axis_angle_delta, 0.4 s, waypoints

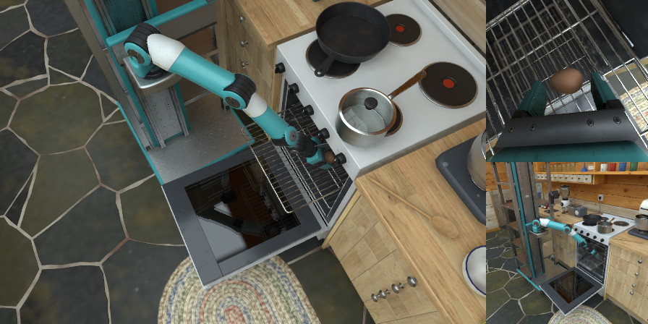R 747 343 595, 31 61 -73, 89 -46 0, 74. Camera 1196 -268 1989, -39 20 -90, 51 86 -3

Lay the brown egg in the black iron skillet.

position: 0.9 1.8 -0.2; rotation: -0.93 0.37 -0.04 2.6
